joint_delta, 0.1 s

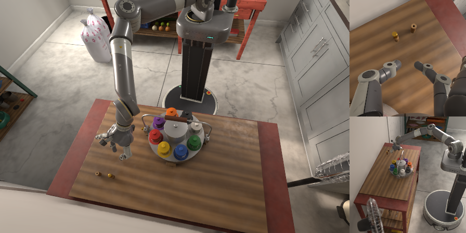R joints 45 86 67 73 90 -63 -8, 831 -190 94, 44 -22 -87, -44 -90 1, 31, tips 0 -28 176, 30 125 157, 0 26 178, -30 125 157. Torso joints 893. Base. Camera 969 148 834, -47 -16 -87, -29 96 -2

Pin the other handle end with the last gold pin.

R523509493528388589479499t500500500i500500500m500500500r500500500 B500500500
